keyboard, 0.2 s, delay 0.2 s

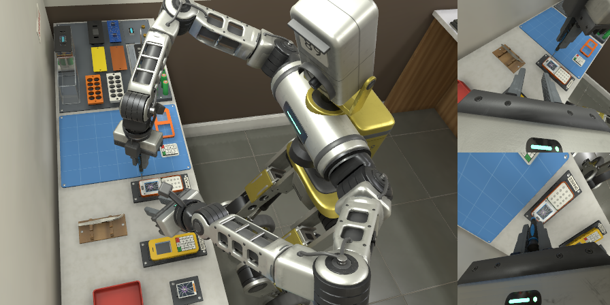R -124 895 646, 0 100 0, 96 0 -29, 16. L -66 867 500, -58 64 50, 66 0 76, 34. Base. Camera 1006, 10 78 61, 99 -12 0

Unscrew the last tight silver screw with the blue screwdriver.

R> w1 e25 x15
